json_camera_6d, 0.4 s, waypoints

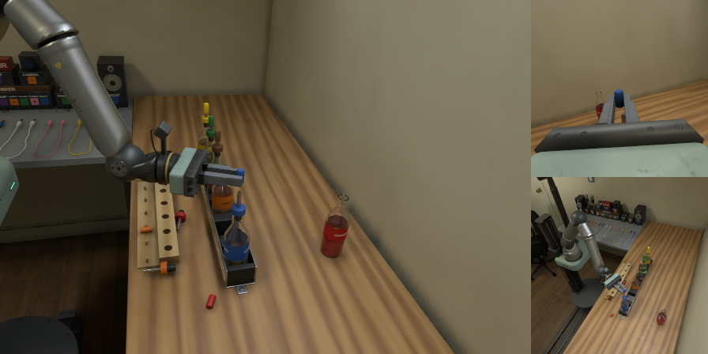R -56 1 739, 99 13 -1, -8 52 -85, 15. Base. Camera 655, 9 -84 -53
{"arm": {"position": [-0.056, 0.001, 0.739], "rotation": [0.107, -0.842, -0.529, -0.084, 0.523, -0.848], "gripper": 0.015}, "base": [0.000, 0.000, 0.000]}

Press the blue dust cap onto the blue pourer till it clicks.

{"arm": {"position": [-0.055, 0.013, 0.741], "rotation": [0.086, -0.844, -0.529, -0.090, 0.522, -0.848], "gripper": 0.000}, "base": [0.000, 0.000, 0.000]}
